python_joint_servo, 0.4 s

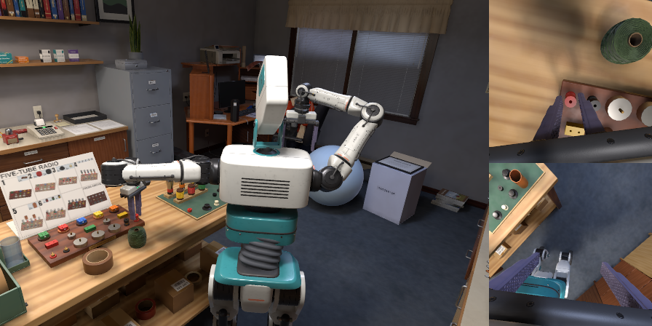R joints 148 35 -108 102 -42 98 -117, 341 -150 406, 0 0 -100, 0 -100 0, 128. L joints 81 115 -98 109 -92 74 66, 219 583 58, 0 0 -100, -96 29 0, 32. Torso joints 381. Base. Camera -1086 44 884, 93 3 -37, 5 -100 5
right.servo_j([2.586, 0.619, -1.890, 1.785, -0.725, 1.719, -2.047])
right.gripper.move(0.128)
left.servo_j([1.413, 2.014, -1.705, 1.899, -1.598, 1.288, 1.160])
left.gripper.move(0.032)
torso.move(0.381)
base.move(0.000, 0.000, 0.000)

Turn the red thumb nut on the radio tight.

right.servo_j([2.586, 0.619, -1.890, 1.783, -0.725, 1.721, -2.048])
left.servo_j([1.396, 2.014, -1.692, 1.899, -1.590, 1.283, 2.042])
torso.move(0.380)
